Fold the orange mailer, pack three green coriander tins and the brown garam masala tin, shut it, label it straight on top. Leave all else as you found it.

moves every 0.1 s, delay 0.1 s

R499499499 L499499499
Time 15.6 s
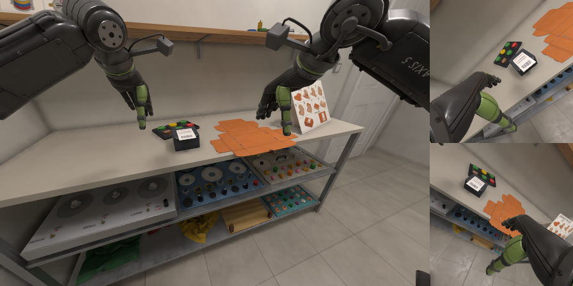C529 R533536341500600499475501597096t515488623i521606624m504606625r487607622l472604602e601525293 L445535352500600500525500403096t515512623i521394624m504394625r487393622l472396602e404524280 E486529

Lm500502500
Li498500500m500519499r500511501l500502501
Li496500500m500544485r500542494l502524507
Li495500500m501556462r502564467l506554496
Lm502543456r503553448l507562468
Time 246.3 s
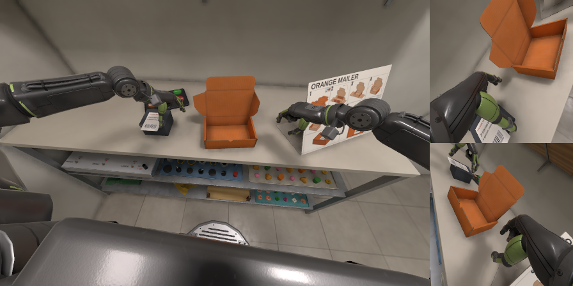C554 R562604344485597521441474576029t515516624i515577625m506543574r490541566l478539559e626562253 L451606362500600500440500420096t515512623i524395624m506394625r490459566l479461560e380546293 E508554

R503499503500497500500 L502499494500498500500 B500514488
R503499503500497500500 L502499493500498500500 B500514488
R503499503500498499500 L502499493500497500500 B500514487
R504499503500498499500 L503499493500497500500 B500515487
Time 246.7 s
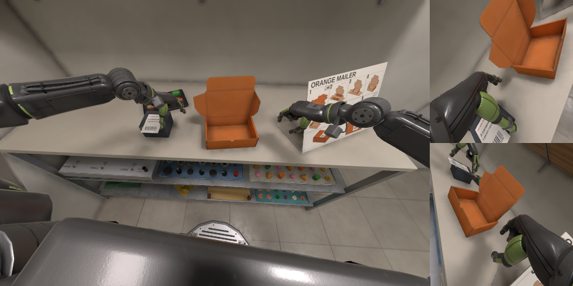C554 R564604345484597520438474574029t515516624i515577625m506543574r490541566l478539559e625562254 L452606359500600500443500418096t515512623i524395624m506394625r490459566l479461560e379546292 E508554

R504499503500497500500 L503499493500497500500 B500516486
R504499504500497500500 L503499493500497500500 B500516486
R504499504500497500500 L503499493 B500516486
R504499504500497500500 L503499493500498500500 B500516486
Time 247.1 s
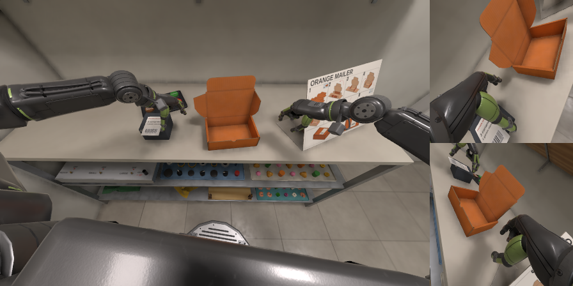C554 R565604347483597519435475571029t515516624i515577625m506543574r490541566l478539559e625563255 L453606357500600500447500415096t515512623i524395624m506394625r490459566l479461560e379546292 E508554

R504499504500497500500 L503499492500497500500 B500517485
R504499504500497500500 L503499493500497500500e501495501 B500517485
R504499504500497500500 L504499493500497500500e500497501 B500517485
R504499504500497500500 L504499493500497500500e500498501 B500517485
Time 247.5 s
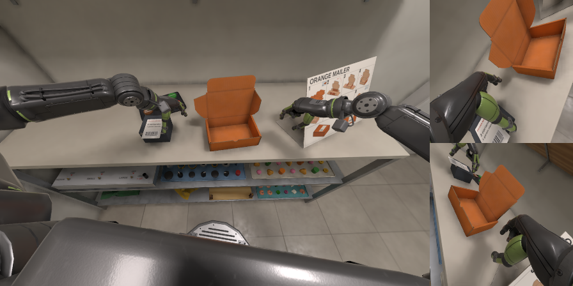C554 R567604350482597518432475568029t515516624i515577625m506543574r490541566l478539559e624563257 L455606354500600500450500413096t515512623i524395624m506394625r490459566l479461560e379546292 E508554

R504499504500497500500 L504500492500497500500 B500518485
R504498504500497500500 L504499492500497500500 B500518485
R504498505 L504498492500497500500 B501517485
R503499505500497500500 L504499493500497500500 B501517484
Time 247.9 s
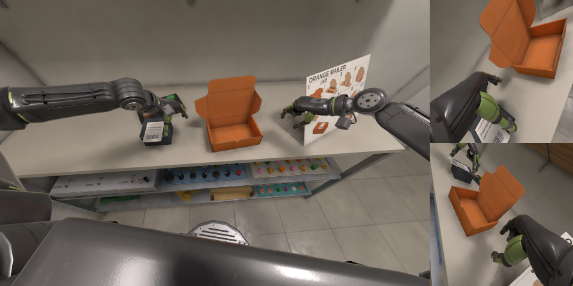C554 R569604352481597517429475565029t515516624i515577625m506543574r490541566l478539559e623564259 L456606351500600500454500411096t515512623i524395624m506394625r490459566l479461560e379546292 E508554

R504500505500497500500 L504499494500497500500 B500517485
R504499505500497500500 L505499493500497500500 B500517485
R503498503501497500500 L504499492501497500500 B500516486
R503498504501497500500 L504499493500497500500 B500516485
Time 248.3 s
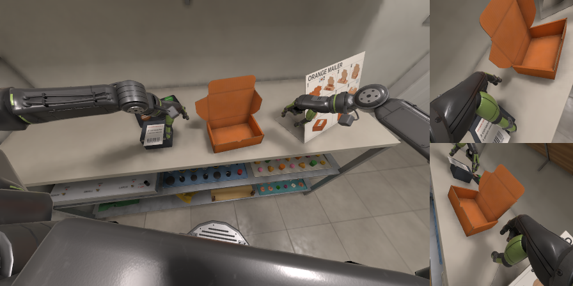C554 R571604354481597516426475562029t515516624i515577625m506543574r490541566l478539559e621565262 L458606348500600500458500409096t515512623i524395624m506394625r490459566l479461560e380546293 E508554

R504499504500498500500 L503499494500497500500 B500516486
R503499504500498500500 L504499494500497500500 B500516486
R502499504500497500500 L504499494500498500500 B500515487
R503499504500497500500 L504499494500498500500 B500515487
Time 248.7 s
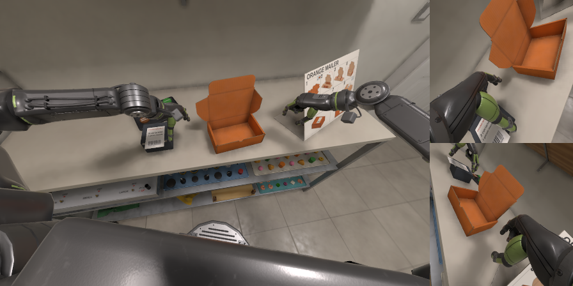C554 R572604356480597516424474559029t515516624i515577625m506543574r490541566l478539559e620566264 L460606346500600500462500407096t515512623i524395624m506394625r490459566l479461560e381546294 E508554

R503499504500498500500 L504499494500498500500 B500514488
R502499504500498499500 L504499494500498500500 B500514488
R502498503500498499500 L503499494500497500500 B500513489
R503498503500498500500 L503499495 B500512489
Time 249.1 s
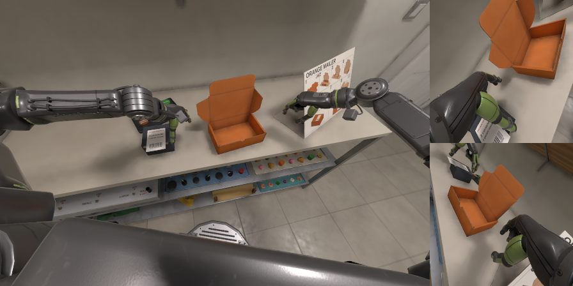C554 R574604359480597515421475556029t515516624i515577625m506543574r490541566l478539559e619567267 L462606344500600500465500406096t515512623i524395624m506394625r490459566l479461560e382546295 E508554

R502499503500498500500 L503499495500498500500 B500511490
R502499503500498500500 L503499495500498500500 B500511490
R501499502500498500500 L503499496500498500500 B500510491
R501499502500498500500 L502499496 B500510492
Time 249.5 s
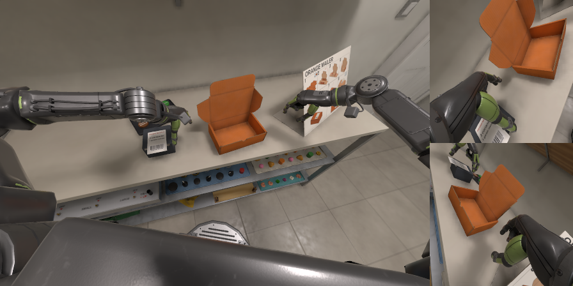C554 R575604360479597514420475554029t515516624i515577625m506543574r490541566l478539559e617567269 L463606342500600500469500405096t515512623i524395624m506394625r490459566l479461560e383546297 E508554

R501499502 L503499496500499500500 B500509493
R501499502500499500500 L502499496500499500500 B500508493
R501499501 L502499497500499500500 B500507494
R502499501501499500500 L502499497500499500500 B500506495
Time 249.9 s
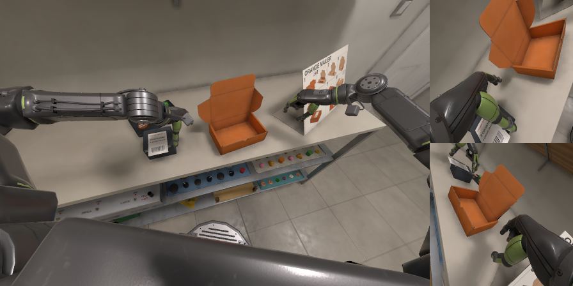C554 R575604362479597514418475552029t515516624i515577625m506543574r490541566l478539559e616567271 L465606341500600500470500405096t515512623i524395624m506394625r490459566l479461560e384546298 E508554

L501499497500499500500 B500505495
R500499500500499500500 L501499498 B500504496
R500499500 L501499498500499500500 B500503497
B500502498
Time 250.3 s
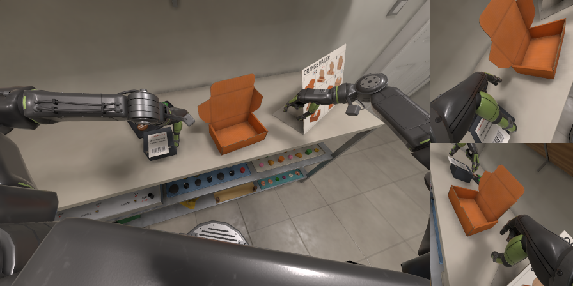C554 R576604362479597514418474551029t515516624i515577625m506543574r490541566l478539559e615567272 L465606340500600500471500404096t515512623i524395624m506394625r490459566l479461560e384546298 E508554

R500499499
hold
hold
L486499507501498502500t500489501i500507501m500507500
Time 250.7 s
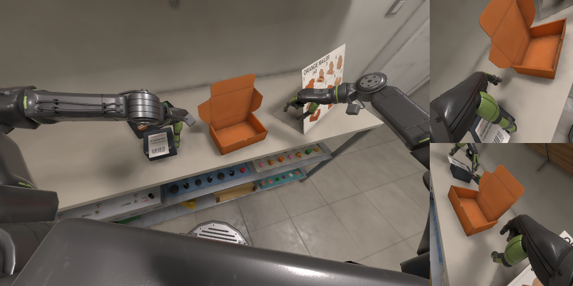C554 R576604363479597514418474551029t515516624i515577625m506543574r490541566l478539559e615567272 L465606340500600500472500404096t515512623i524395624m506394625r490459566l479461560e384546298 E508554

L471500515502496503500t500484501i500512501m500512500
L460501521503495504500i500512501m500512500
L454501523503494505500t500495500i500506499m500511500
L452501525503494506500t500498500i500500499m500505500
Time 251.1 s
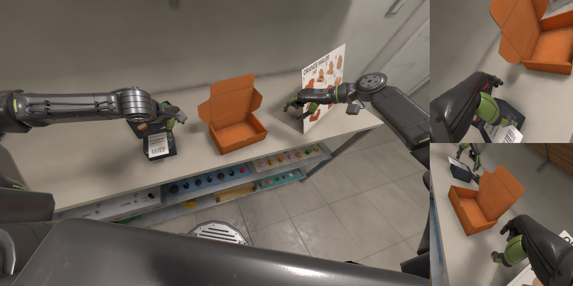C554 R576604363478597514418474551029t515516624i515577625m506543574r490541566l478539559e615567272 L455607346496600502477501403077t515498624i524407627m506404625r490459566l479461560e380547293 E508554

L453501525503494506500i500502499m500504500e491500486
L453500526504494506500t500496500i500499500m500501500e493498488
L453500526504494506500t500492500i500502500m500502500r500500498l500500498
L453500525504494506500t500500501i500502500m500501500r500501500l500501500
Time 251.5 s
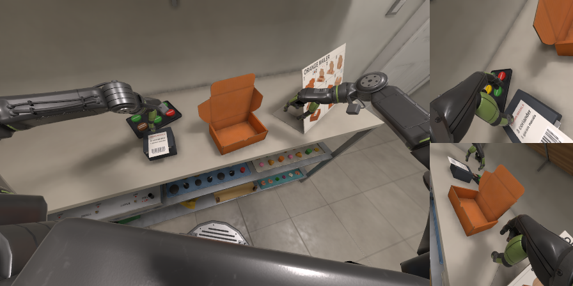C554 R576604363479597514418474551029t515516624i515577625m506543574r490541566l478539559e615567272 L434607357487599505486504401071t515496624i524409625m506410625r490459566l479461560e375547286 E508554

L453502525503493506500t500502500l500501500
L455506524503494506500r500500501l500500501
L460512521503495506500
L476520513
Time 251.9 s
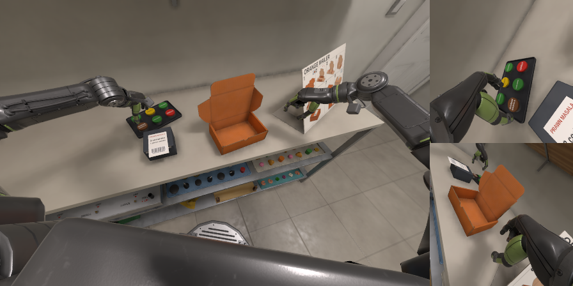C554 R576604363479597514418474551029t515516624i515577625m506543574r490541566l478539559e615567272 L413608369478597508494507400069t515495625i523410625m506411625r490460566l479462560e373548283 E508554

L492525504501499501500
L500516499
L501504498
hold
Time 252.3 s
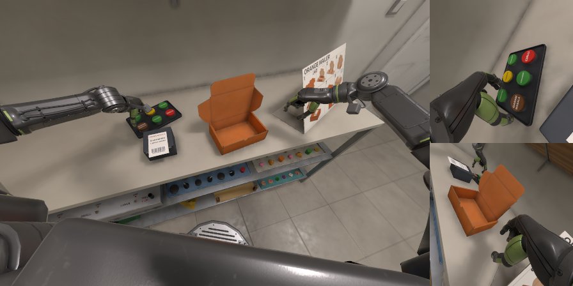C554 R576604363479597514418474551029t515516624i515577625m506543574r490541566l478539559e615567272 L406617372475596509497508400070t515496624i523411625m506411625r490460566l479461560e374551284 E508554

hold
hold
hold
L500510499e503500505
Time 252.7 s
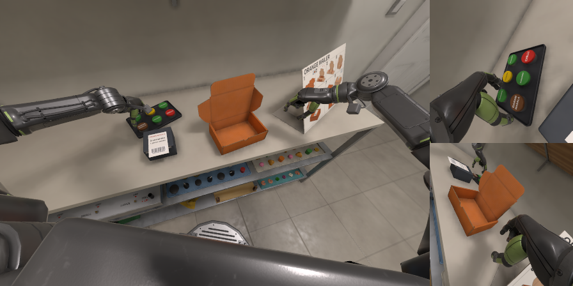C554 R576604363479597514418474551029t515516624i515577625m506543574r490541566l478539559e615567272 L406617372475596509497508400070t515496624i523411625m506411625r490460566l479461560e374551284 E508554

L499522499e503503507
L500525500e506506508
L500524499e504507506
L500521499e504507506
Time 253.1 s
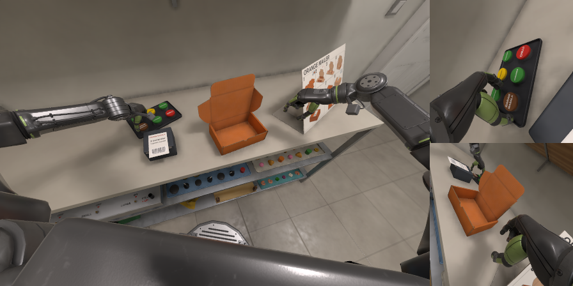C554 R576604363479597514418474551029t515516624i515577625m506543574r490541566l478539559e615567272 L406627373474596509497508400070t515496624i523411625m506411625r490460566l479461560e375553286 E508554

L500517499e504505506
L500509499
hold
L500499499
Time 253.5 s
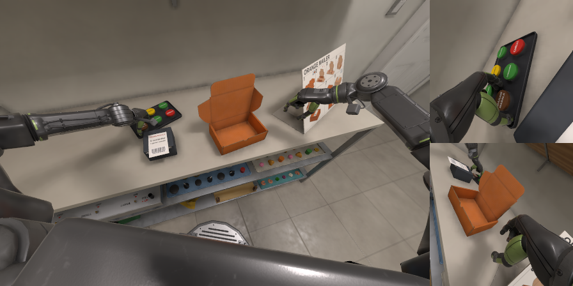C554 R576604363479597514418474551029t515516624i515577625m506543574r490541566l478539559e615567272 L406633372475596509497508400070t515496624i523411625m506411625r490460566l479461560e376555288 E508554

hold
Lt500494500i500506500m500506500
Lt500488500i500512500m500512500
Lt500488500i500512500m500512500
Lt500489500i500512500m500511500
Lt500498500i500501500m500501500
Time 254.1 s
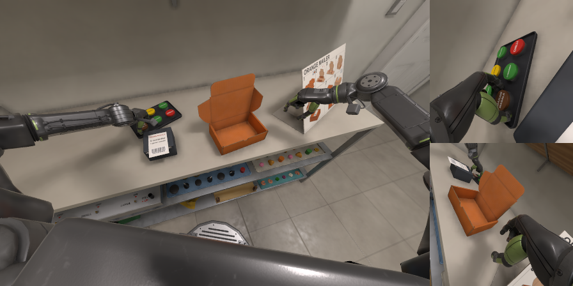C554 R576604363479597514418474551029t515516624i515577625m506543574r490541566l478539559e615567272 L406633373474596509497508400050t515486624i523421625m506421625r490460566l479461560e376555288 E508554

Lt501493499i500503500m500503499r500500498l500500498
Lt501485497i499505499m500507498r500500497l501500497
Lt501481496i499508498m500510497
Lt500484497r500500497l501499497
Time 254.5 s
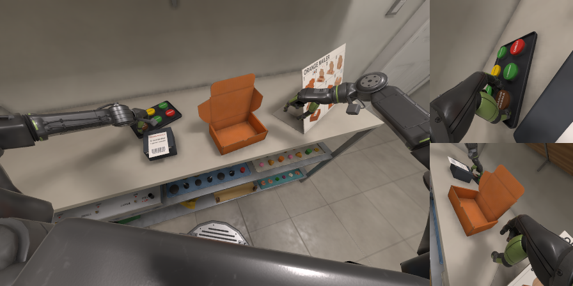C554 R576604363479597514418474551029t515516624i515577625m506543574r490541566l478539559e615567272 L406633373474596509497508400044t516482624i524424625m506422625r490460564l479461558e376555288 E508554

Lt500482496i499511498m500513497r500500497
Ll500500498
Li499510499r499500497l500500498
hold
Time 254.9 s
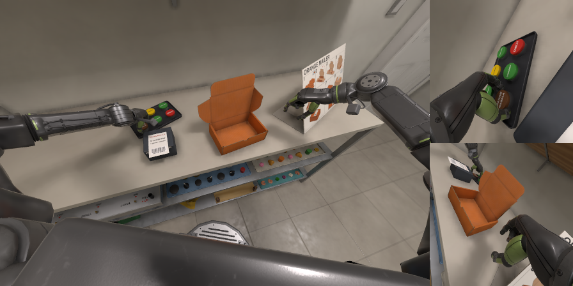C554 R576604363479597514418474551029t515516624i515577625m506543574r490541566l478539559e615567272 L406633373474596509497508400042t515482624i523426625m506424625r491460561l479460555e376555288 E508554

L500496499t501480496i499508499r500500497l500499498
L500484499
L500470499
L501458498r500499498l500499498
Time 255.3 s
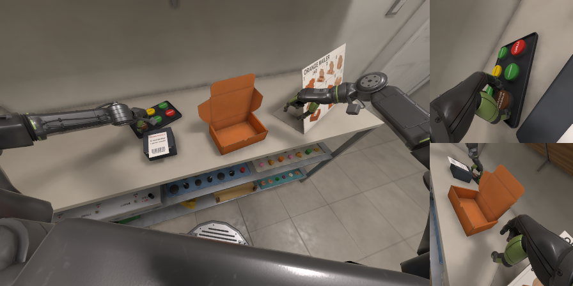C554 R576604363479597514418474551029t515516624i515577625m506543574r490541566l478539559e615567272 L406630373474596509497509400042t515482624i523426625m506424625r490460558l479460553e376554287 E508554

L503452497
L515457492500504500500
L528467485500508500500r499498499
L538480479500511500500
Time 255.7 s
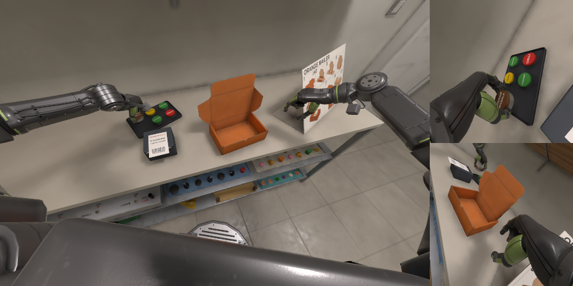C554 R576604363479597514418474551029t515516624i515577625m506543574r490541566l478539559e615567272 L409612371475596510495509401042t515482624i523426625m506424625r490459556l478459551e373550283 E508554

L544491476500513500500e502494503
L546496475500514500500
L547497475500514500500
L546498474500515500500
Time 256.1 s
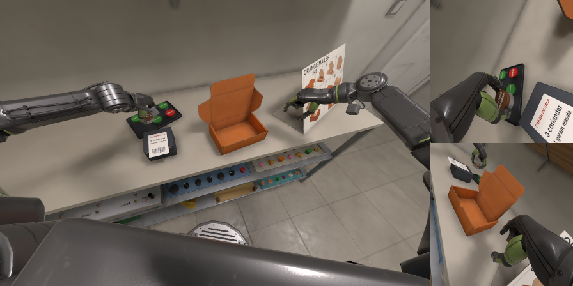C554 R576604363479597514418474551029t515516624i515577625m506543574r490541566l478539559e615567272 L427607362477596515476509403042t515482624i523426625m506424625r490457556l478459551e373548284 E508554

L546498474500516500500
L546499475499518500500e510496515
L546500475499520499500e511494515
L546501475500523499500
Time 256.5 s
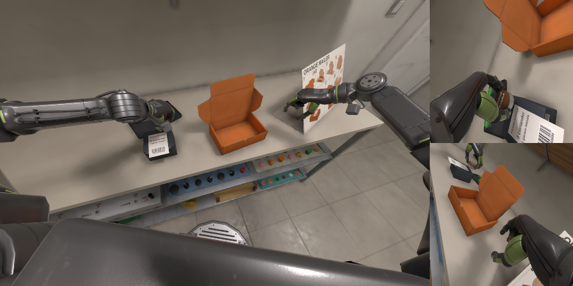C554 R576604363479597514418474551029t515516624i515577625m506543574r490541566l478539559e615567272 L447607352481596520454509412042t515482624i523426625m506424625r490457556l478459551e377547289 E508554

L546502476500524500500
L546503478500525500500
L547503481500525499500
L549503489499521499500e528496528
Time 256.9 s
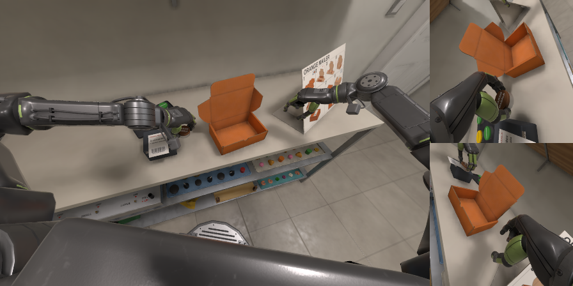C554 R576604363479597514418474551029t515516624i515577625m506543574r490541566l478539559e615567272 L468608342488596525426509434042t515482624i523426625m506424625r490457556l478459551e382546296 E508554

L550502499500517499500e535494531
L549502509500511500500e542496532
L547502517500506500500e542498529
L545501523500503499500e543498525
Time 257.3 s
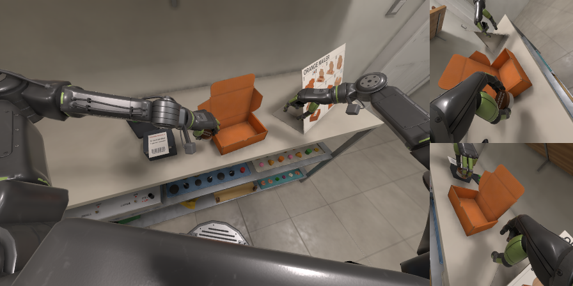C554 R576604363479597514418474551029t515516624i515577625m506543574r490541566l478539559e615567272 L489610342495596527411508455042t515482624i523426625m506424625r490457556l478459551e397545309 E508554

L543501526
L543500527
L543500527
L542500528
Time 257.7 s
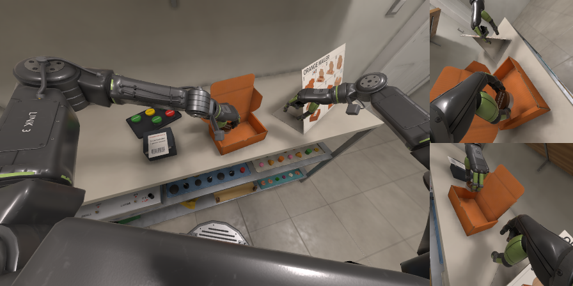C554 R576604362478597514418474551029t515516624i515577625m506543574r490541566l478539559e615567272 L509610353496596526410508457042t515482624i523426625m506424625r490457556l478459551e417545319 E508554

L540500527
L533500523
L524500517e531503503
L511499509
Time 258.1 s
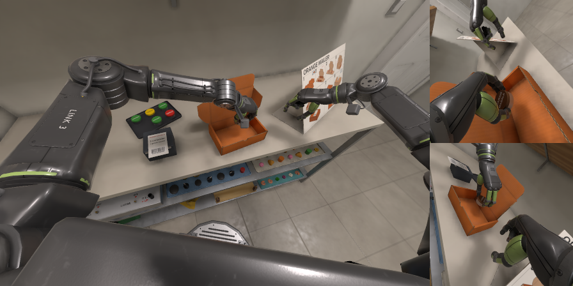C554 R575604362478597514418474551029t515516624i515577625m506543574r490541566l478539559e615567272 L527611364496596526410508457042t515482624i523426625m506424625r490457556l478459551e435547323 E508554

hold
hold
L498499499
L499501500
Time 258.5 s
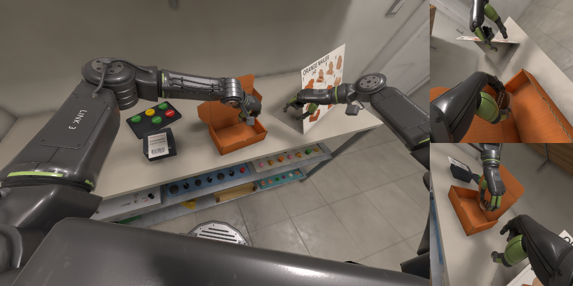C554 R575605362478597514418474551029t515516624i515577625m506543574r490541566l478539559e615567272 L530612366497596527410509457042t515482624i523426625m506424625r490457556l478459551e439547323 E508554

L499510502
L497520504t502480496m499511497
L496527505
L496529506
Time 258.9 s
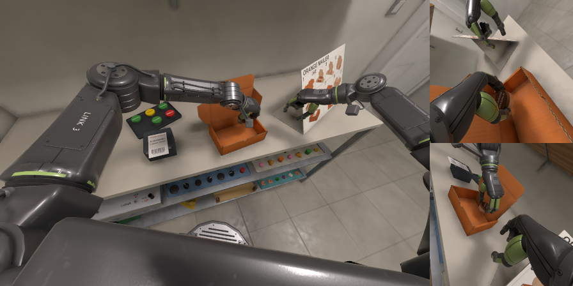C554 R575605362478597514418474551029t515516624i515577625m506543574r490541566l478539559e615567272 L530616368497596527410509457042t515482624i523426625m506424625r490457556l478459551e439550323 E508554

L497528504
L498524502e508514500
L499519501
L499515501
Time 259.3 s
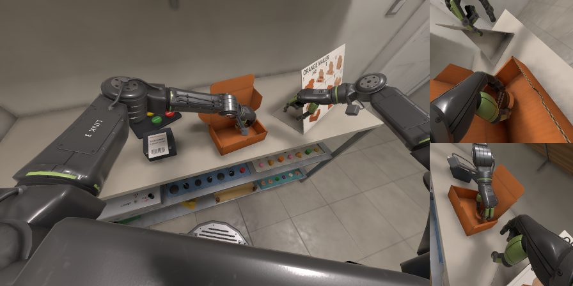C554 R575604362478597514418474551029t515516624i515577625m506543574r490541566l478539559e615567272 L529629370497596527410509457042t515482624i523426625m506424625r490457556l478459551e441557323 E508554

L499508500
L498503499
hold
hold
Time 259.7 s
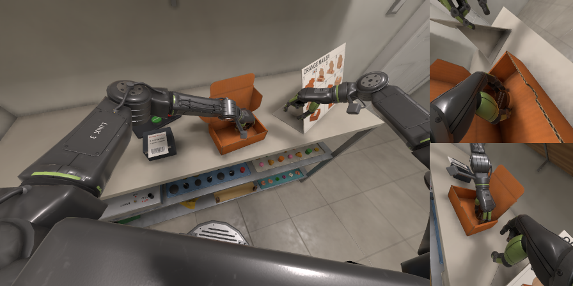C554 R575604362478597514418474551029t515516624i515577625m506543574r490541566l478539559e615567272 L529633371497596527410509457042t515482624i523426625m506424625r490457556l478459551e442560323 E508554

hold
hold
hold
L498498499
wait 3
Lt500490499i500504500m500506499
Lt499500500i500501500m500501500
Lt500502500i500498500m500498500
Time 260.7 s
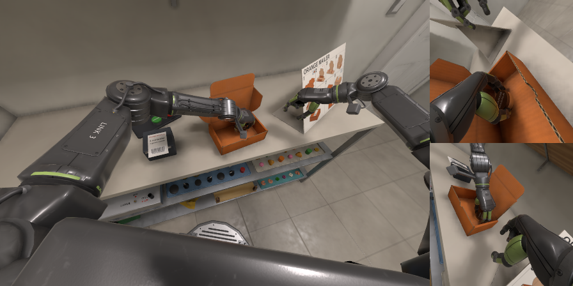C554 R575604362478597514418474551029t515516624i515577625m506543574r490541566l478539559e615567272 L529632371497596527410509457042t515482624i523426625m506424625r490457556l478459551e442560323 E508554

Lt500504500i500496500m500496500
Lt500509500i500487500m500489500r500501502l500501501
Lt500513500i500486500m500487500r501503503l501503503
Lt500509500m500491500r500502506l501502505
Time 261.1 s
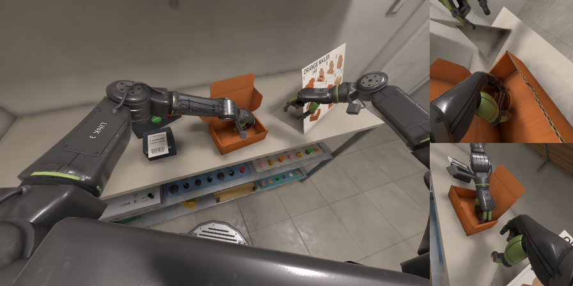C554 R575604362478597514418474551029t515516624i515577625m506543574r490541566l478539559e615567272 L529632371497596527410509457052t515487624i524421626m506419625r490458556l478459551e442560323 E508554

Li500496500m501497500r500501504
Lr500500503
Lr500500502l500499503
Lr500500502
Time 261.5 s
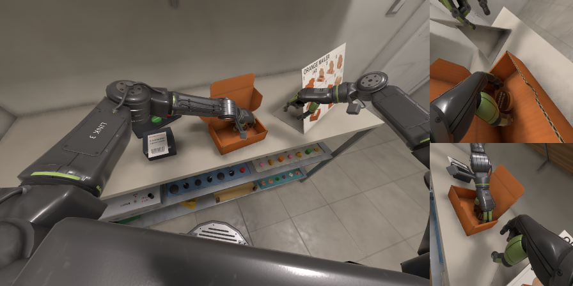C554 R575604362478597514418474551029t515516624i515577625m506543574r490541566l478539559e615567272 L529632371497596527410509457070t515496624i523411626m506411626r490460562l479461556e442560323 E508554

Lr500500502l500500503
Lr500500502
Lr500500502
Lr500500502
L499493499
L499483499
